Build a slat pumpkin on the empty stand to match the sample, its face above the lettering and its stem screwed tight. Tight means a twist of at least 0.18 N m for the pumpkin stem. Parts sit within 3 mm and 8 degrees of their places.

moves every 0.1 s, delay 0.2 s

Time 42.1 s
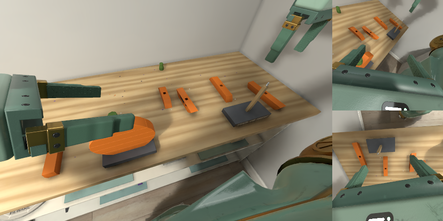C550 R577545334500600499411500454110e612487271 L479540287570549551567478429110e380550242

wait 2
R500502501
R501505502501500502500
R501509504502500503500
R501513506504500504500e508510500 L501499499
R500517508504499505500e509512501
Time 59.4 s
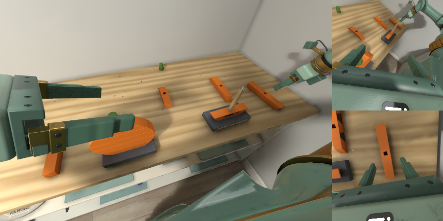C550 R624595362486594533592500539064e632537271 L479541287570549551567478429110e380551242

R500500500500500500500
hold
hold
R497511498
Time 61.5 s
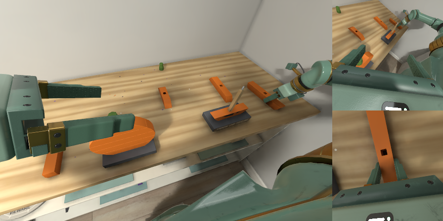C550 R622615361487594533593500538033e631541274 L479540287570549551567478429110e380551242

R504454492500510501500
R505450489500514501500e502492482
R506449487500516500500e502494480
R507450485500516500500
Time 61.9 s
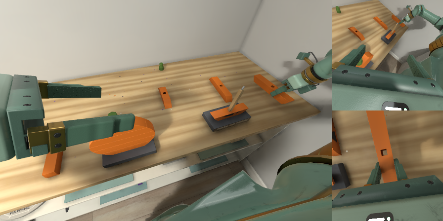C550 R623598358490593534596500529033e632537266 L479540287570549551567478429110e380551242

R508450484500516501500
R509452482500517501500
R509452481500517500500
R509455479499516500500e498487487
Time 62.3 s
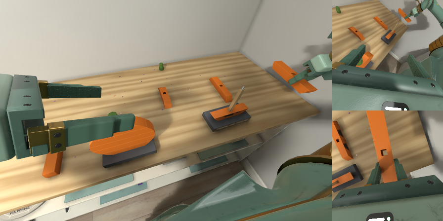C550 R626577352498593536600500506033e633532259 L479540287570549551567478429110e380551242

R510459478499515500500
R509470479500512500500
R508481483500508500500
R505491490500505501500
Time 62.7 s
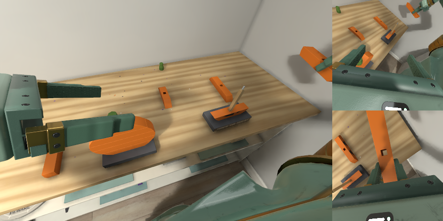C550 R630561345505593535599500485033e632527255 L479540287570549551567478429110e380550242

R502496496
R500499499500500500500
hold
hold
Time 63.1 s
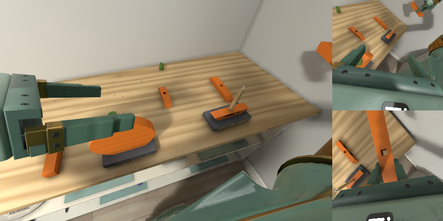C550 R632556340508593535597501477033e631525251 L479540287570549551567478429110e380550242

B501505499
B503514497
B505525494
B507535492
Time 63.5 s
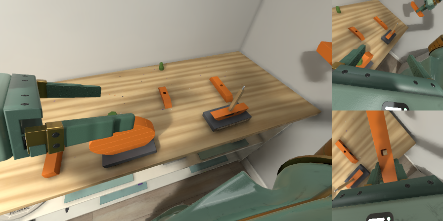C550 R632556340507593535597501478033e630525250 L479540287570550551567478429110e378550242

B509544490
B511552489
R499499500 B513558487
B514563486
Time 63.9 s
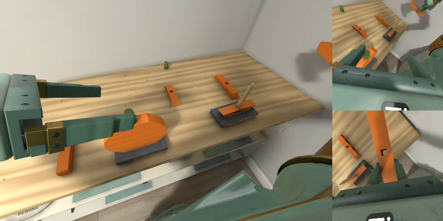C550 R632556340507593535598500478033e628525250 L479540287570550551567478429110e377550242

B515567485
B515569485
B515569485
B514567486
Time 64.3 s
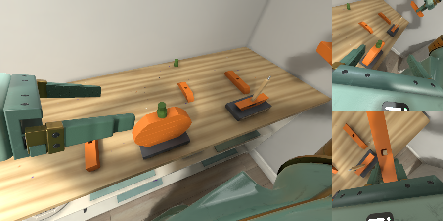C550 R632556340508593535597500478033e628525250 L479540287570549551567478429110e377550242

B514564486
B513558487
B511552488
B509544491
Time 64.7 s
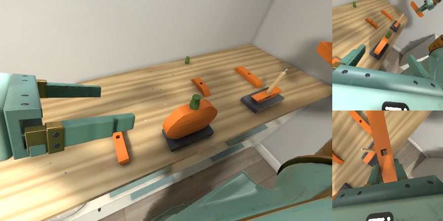C550 R632556340508593535597500478033e632525251 L479540287570549551567478429110e380550242

B507535493
B505524495
B503514496
hold
